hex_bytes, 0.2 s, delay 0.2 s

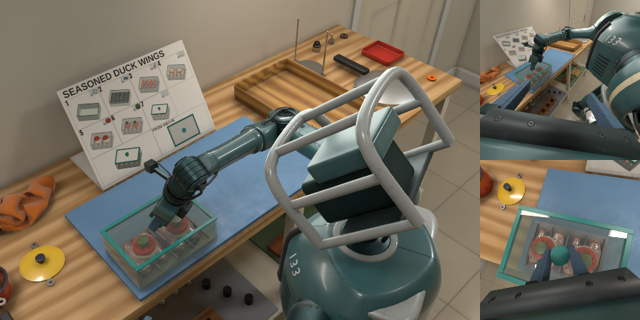R -196 946 847, -44 88 17, 36 0 93, 33. L -87 730 408, 20 39 90, 92 24 -30, 110. Base. Camera 1921, 0 66 75, 100 0 0

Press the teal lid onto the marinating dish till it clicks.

7E37FF83C800800800C6A800800800800800800000800800800
